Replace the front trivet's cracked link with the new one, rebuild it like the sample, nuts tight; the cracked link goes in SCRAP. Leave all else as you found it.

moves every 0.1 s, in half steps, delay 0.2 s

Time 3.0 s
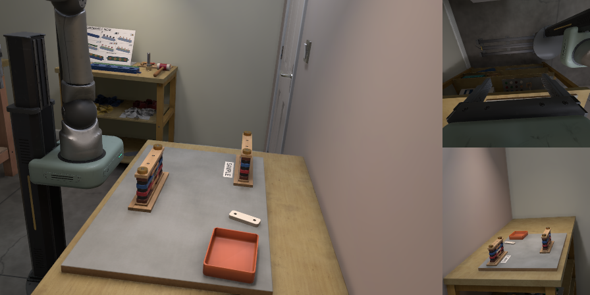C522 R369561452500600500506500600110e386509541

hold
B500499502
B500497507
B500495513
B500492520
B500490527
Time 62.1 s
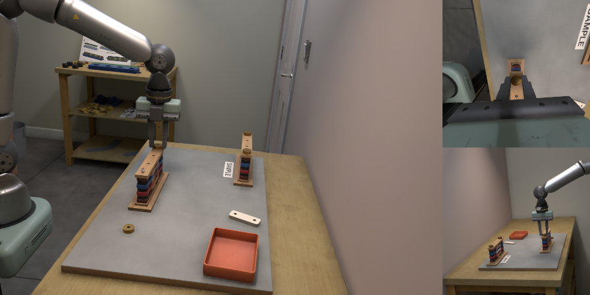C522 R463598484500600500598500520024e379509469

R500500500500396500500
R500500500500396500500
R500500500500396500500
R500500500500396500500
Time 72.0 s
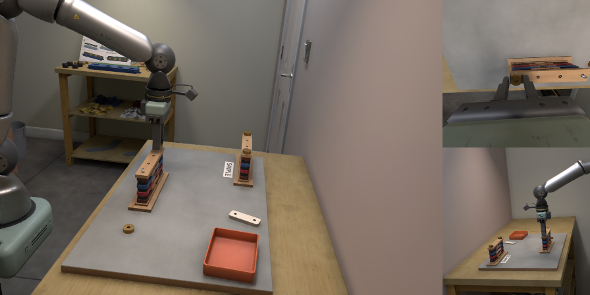C522 R463598484500600500491500400031e380509466

R500500500500604500500
R500500500500604500500
R500500500500604500500
R500500500500604500500
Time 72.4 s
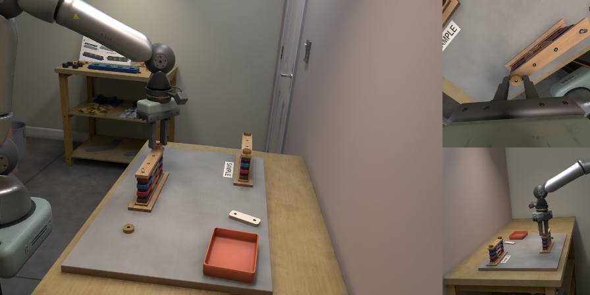C522 R463598484500600500424500435031e380509466

R500500500500604500500
R500500500500604500500
R500500500500604500500
R500500500499604502500
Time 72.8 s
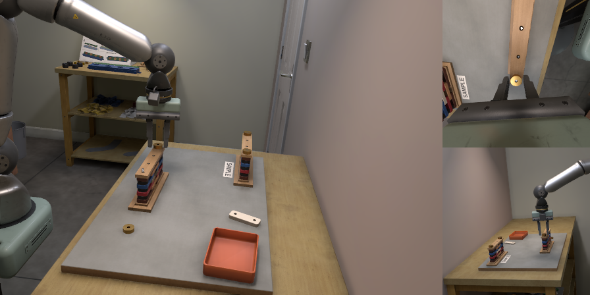C522 R463598484500600500400500509031e379509467

R500502500499604502500
R500502500500604500500
R500500500501604498500
R499498502500604500500
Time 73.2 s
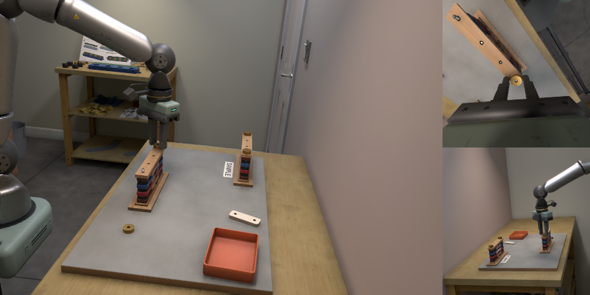C522 R463598484500600500437500578031e380509467

R500500500500604500500
R501500498500604500500
R500500500500604500500
R500500500500604500500
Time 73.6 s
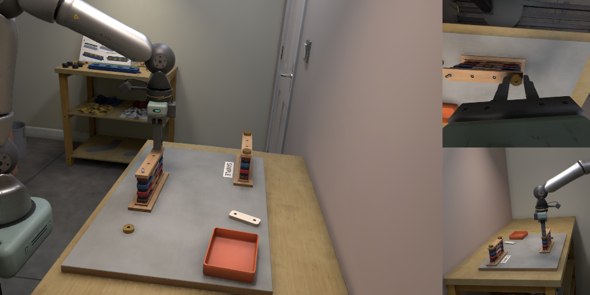C522 R463598484500600500513500599031e379509468

R499500502500604500500
R500500500500604500500
R500500500500604500500
R500500500500604500500
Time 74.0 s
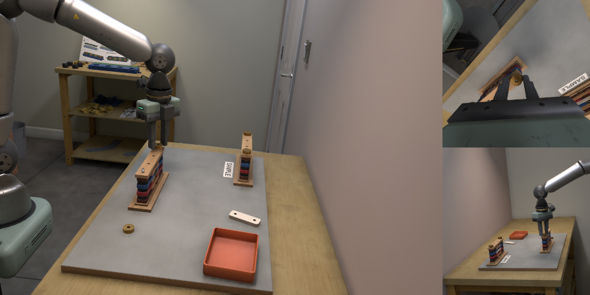C522 R463598484500600500580500560031e379509468

R500500500500604500500
R500500500501604498500
R500500500501596498500
R500500500500560500500
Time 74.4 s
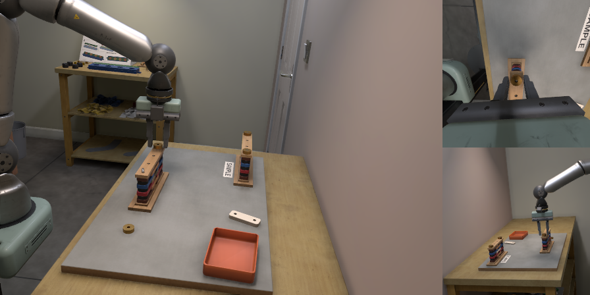C522 R463598484500600500599500484031e379509469

hold
hold
R500500500500500500490
hold
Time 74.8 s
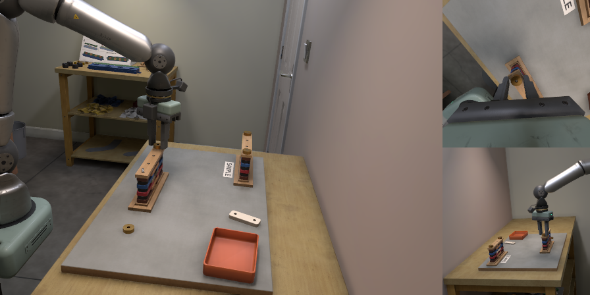C522 R463598484500600500586500449031e379509469

R500500500500492500500
R500500500500454500500
R500500500500416500500
R500500500500400500500
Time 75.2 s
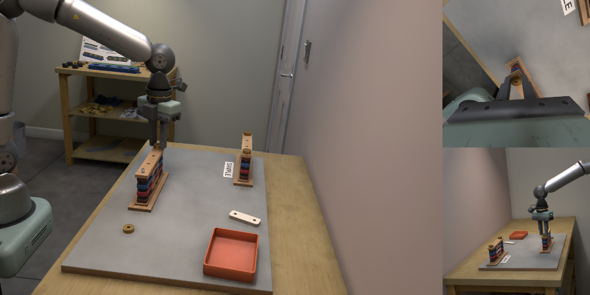C522 R463598484500600500590500456024e379509469

R500500500500396500500
R500500500500396500500
R500500500500396500500
R500500500500396500500
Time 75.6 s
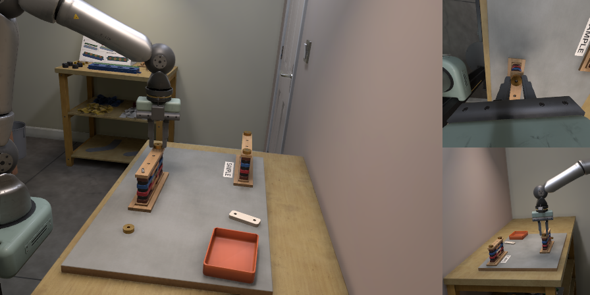C522 R463598484500600500595500530024e379509468

R500500500500396500500
R500500500500396500500
R500500500500396500500
R500500500500396500500
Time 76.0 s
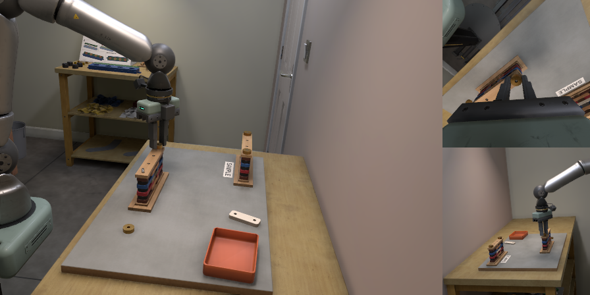C522 R463598484500600500545500590024e379509468

R500500500500396500500
R500500500500396500500
R500500500500396500500
R500500500500396500500
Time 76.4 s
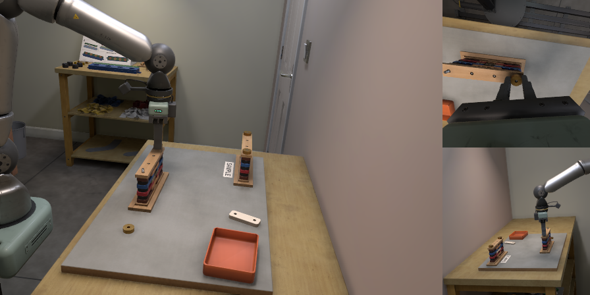C522 R463598484500600500466500594024e379509467

R500500500500396500500
R500500500500396500500
R500500500500396500500
R500500500500396500500
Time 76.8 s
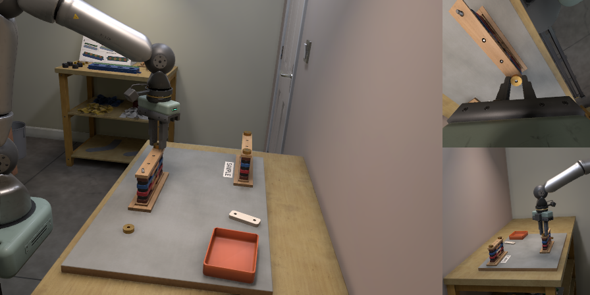C522 R463598484500600500409500541024e379509467

R500500500500396500500
R500500500500396500500
R500500500500396500500
R500500500500396500500
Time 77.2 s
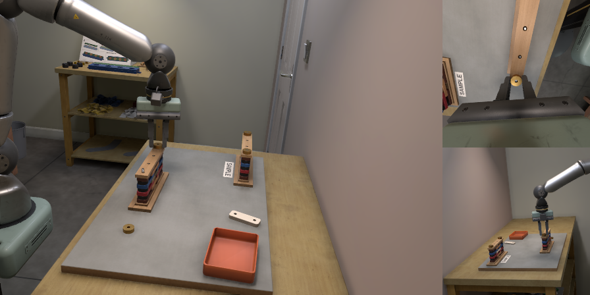C522 R463598484500600500407500463024e380509467

R500498500500396500500
R500498500500396500500
R500500500500402500500
R500496500500440500500
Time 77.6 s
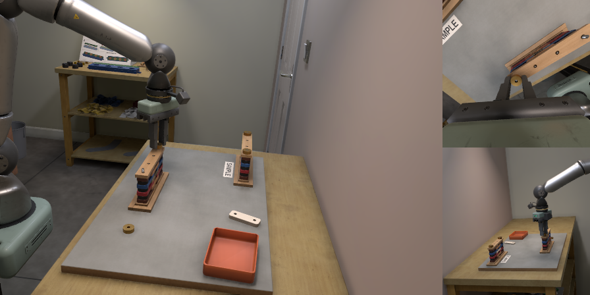C522 R463597484500600500462500407024e380509466

R500492500
R500492500500498500500
hold
hold
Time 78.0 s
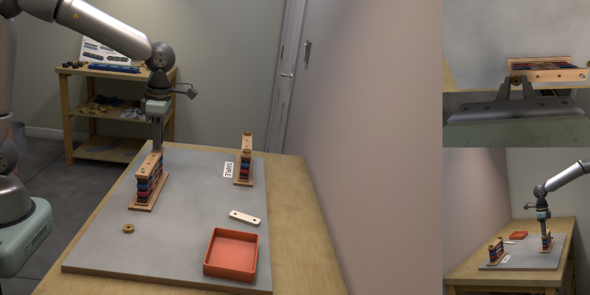C522 R463596484500600500498500400024e379509466

hold
R500480500
R501464507500504500500
R502486538500524500500
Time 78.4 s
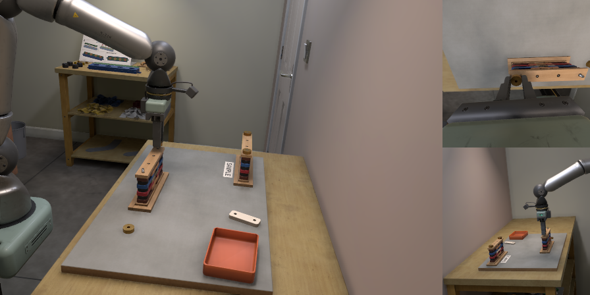C522 R463595484500600500498500400024e379509466

R505522571500544500500
R506544579500552500500
R506554575501552498500
R505564566501552498500
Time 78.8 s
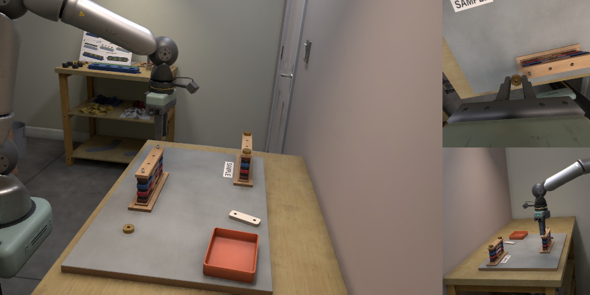C522 R464597496500600499470499405024e382510471

R506572555500554500500
R502576538502552501500e528518550
R501574522502546501500
R500554511501526498500
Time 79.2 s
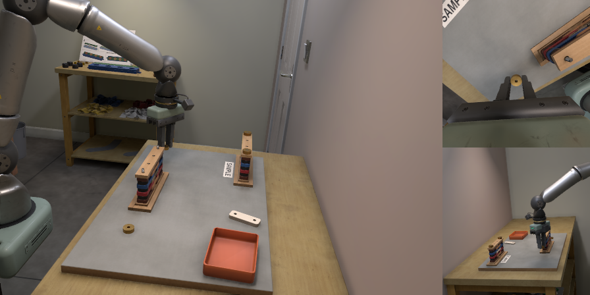C522 R465613508500600500435500424024e389513481

R501534503501508498500
R500516500500502500500
hold
hold
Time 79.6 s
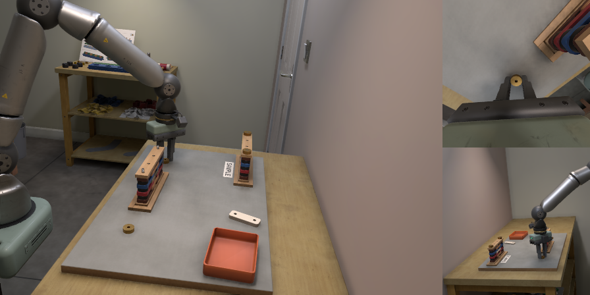C522 R465621510500600500426500433024e392515485

R500500500500498500512
hold
R500500500500500500500
hold
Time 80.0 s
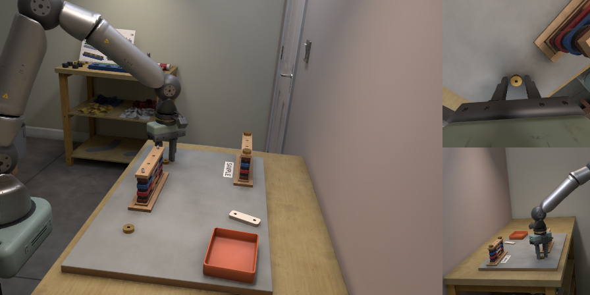C522 R465622510500600500426500432036e392515485

R500496500
R500480500
R501458498500502500500
R500436491500512500500
R498422481500524500500
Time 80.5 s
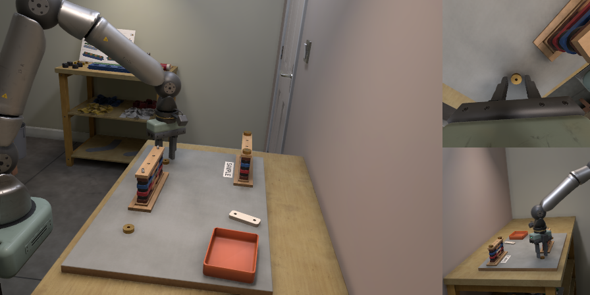C522 R465617510500600500426500433036e390514484

R496424461500534500500
R495436438500540500503
R493452422500540500500
R493466413499540502500
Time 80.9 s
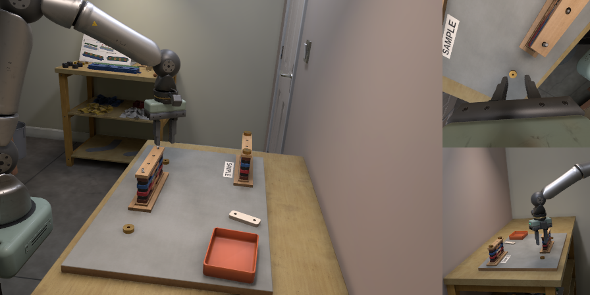C522 R464601501500600500412501453039e383511475

R494476412499540502500
R495484410500540500503
R491490408500540500500
R491498413499538502500
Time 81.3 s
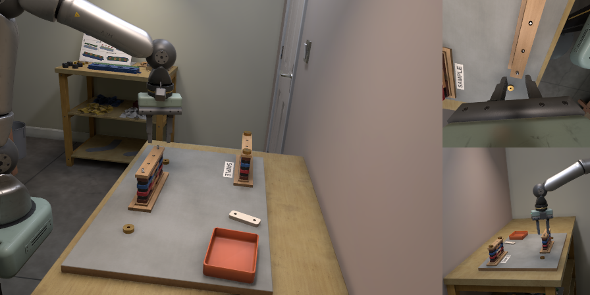C522 R463595481500600501402500482042e378509466

R494504431498530499500
R496508454498520499500
R497506477500510500500
hold
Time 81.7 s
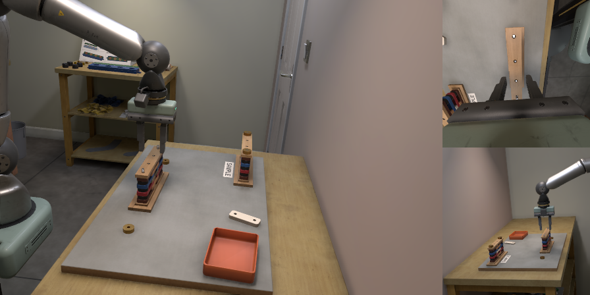C522 R462595466500600500400500506042e376508461

hold
hold
hold
R502510501
R502522501
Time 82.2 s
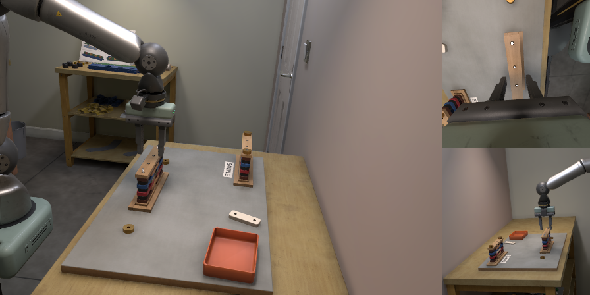C522 R462595465500600500400500507042e376508461

R500526500
R500522500
R500512500
hold
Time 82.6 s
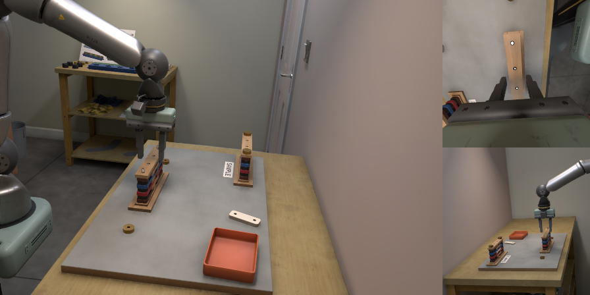C522 R462600465500600500400500507042e378508463

hold
R500500500499500502485
hold
hold
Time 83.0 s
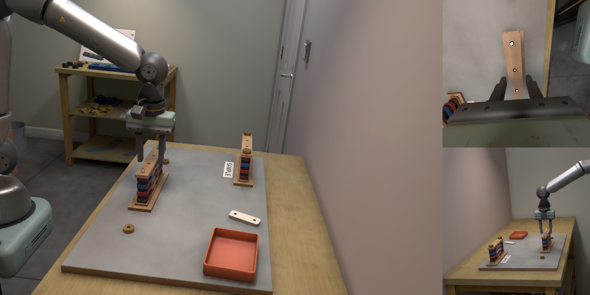C522 R462601465500600500400500507041e378508463

hold
R500498500
R500490500
R500480500
R502474501
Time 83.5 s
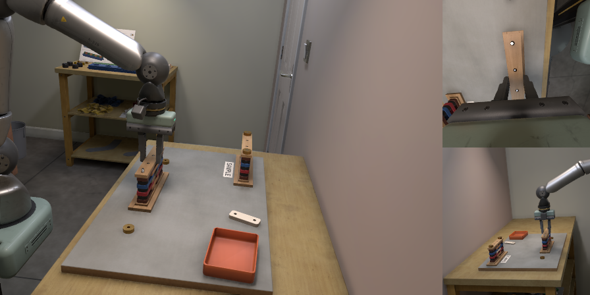C522 R462600465499600500400499507029e378508463

R502476501
R500486500
hold
hold
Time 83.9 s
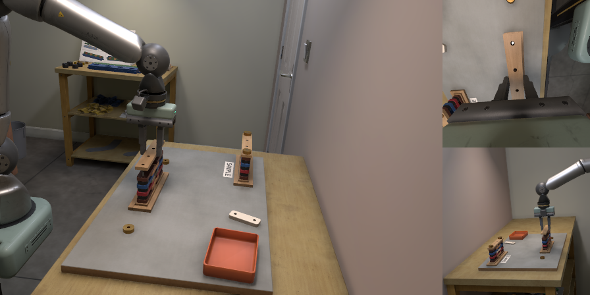C522 R462595465499600500400499507029e376508462

hold
R509490495
R525484489
R551500479
R578522469
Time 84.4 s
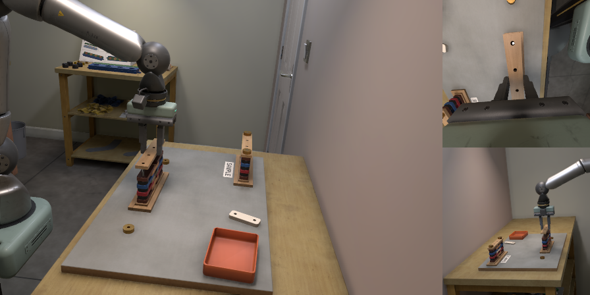C522 R463594464499600500400499507029e378509463

R586538465
R583548463
R577558467499500497500
R570566470
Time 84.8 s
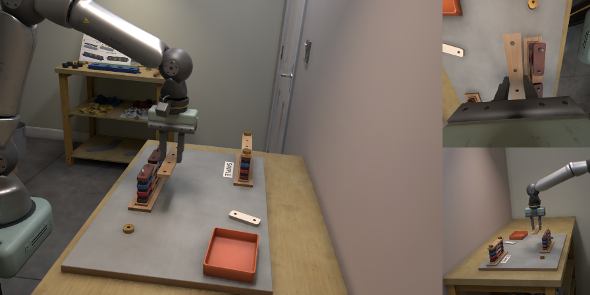C522 R480599458499600500400499507029e398515474

R552574477
R535578485
R516560494
R504536500
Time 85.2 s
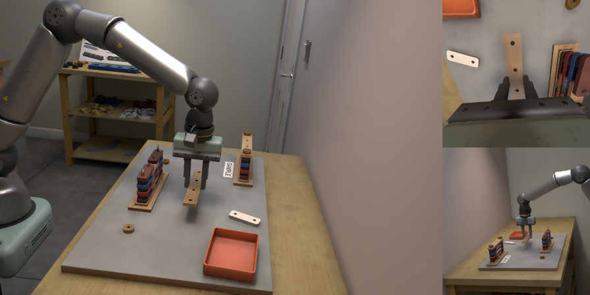C522 R493615452499600500400499507029e415524477

R499516502
hold
hold
R500502500500500500512
